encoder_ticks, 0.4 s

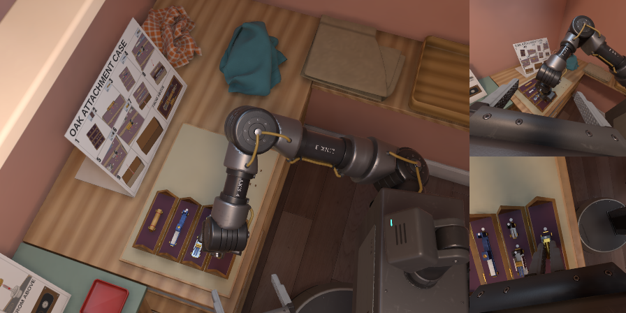R joints 113 1 -123 106 -69 20 107, 460 -126 52, -5 -29 -96, -99 17 0, 10. L joints 125 56 -76 144 -42 1 -44, 387 90 409, 42 -83 -37, -90 -42 -8, 110. Torso joints 632. Camera 381 379 1461, 6 -48 -88, -99 -15 2
3336,2064,646,3253,1257,2273,3269,10,3473,2680,1182,3684,1575,2057,1543,110,632

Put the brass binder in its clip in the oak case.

3323,2067,639,3255,1261,2258,3270,0,3473,2681,1183,3684,1575,2057,1543,110,632
